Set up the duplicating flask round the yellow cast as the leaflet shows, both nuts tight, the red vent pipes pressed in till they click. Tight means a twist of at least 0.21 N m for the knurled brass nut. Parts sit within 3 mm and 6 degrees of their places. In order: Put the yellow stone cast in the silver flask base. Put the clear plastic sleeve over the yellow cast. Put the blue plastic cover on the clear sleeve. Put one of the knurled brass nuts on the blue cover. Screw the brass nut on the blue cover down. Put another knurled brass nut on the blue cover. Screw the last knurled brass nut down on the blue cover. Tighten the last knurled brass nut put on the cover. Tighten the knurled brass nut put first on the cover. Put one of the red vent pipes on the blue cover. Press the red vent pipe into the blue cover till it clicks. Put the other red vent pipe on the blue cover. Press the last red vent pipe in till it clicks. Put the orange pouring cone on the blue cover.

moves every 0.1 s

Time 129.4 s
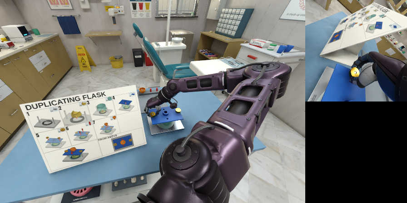C540 R500604350500600500400500509021t511523604i522555605m506558605r491535547l482535543e575534317 E443541

R500499501500510499500
R500499501500510499500t511530487
R500500501501510500500e501495497
R500500500501510500500
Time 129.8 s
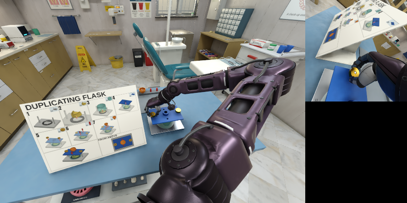C540 R500604350500600500403500523021t513522604i522555605m506558605r491536547l482535542e575531316 E443541

R500499501500510500500
R501500502500511499500
R501500502500517499500t503528488
R501500501500523499500
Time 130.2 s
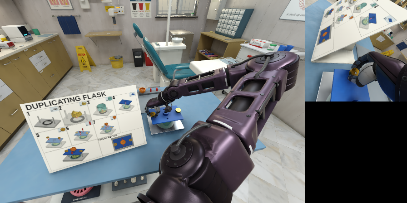C540 R500604350501600499408501540020t517524604i521554605m507558605r491536547l482535542e574528316 E443541

R501500501500528500500
R502500503501528500500
R503499504501523500500t498522490i497487495m498481492
R505499505501516499500t493518491i497487495m498481493
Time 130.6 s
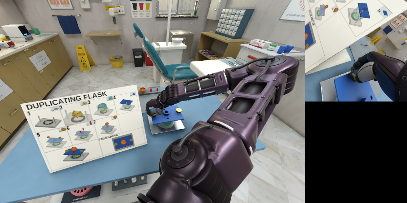C540 R500604349499600499425500566000t523542597i520548604m506555605r491536547l482535542e576530316 E443541

R506499503501512499500t493510495i498487495m498482493
R507499502501511499500i498487495
R507500501501511499500t494511495i498486495m498481492
R507500501500510499500t494512494
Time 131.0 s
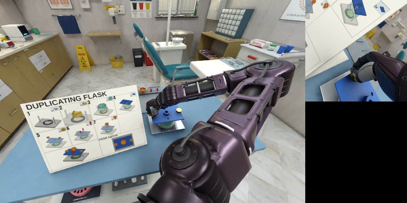C540 R499604350499600500435500576000t523542598i521547604m506555606r491536547l482535542e576533316 E443541

R507500501500507499500m498480491
Rt494514493i496486494m498479491
R508500501
Ri495485494m496479491
Rt494515492m496478490
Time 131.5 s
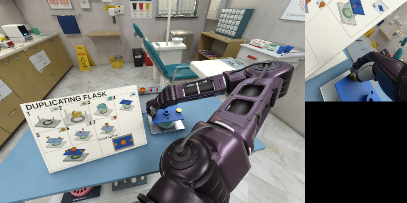C540 R499603350499600499437500578000t523542599i521547605m508555607r491536547l482535542e576533317 E443541

R502499499500500500500i496484493
hold
Rt497515491i500484492m498480490
hold
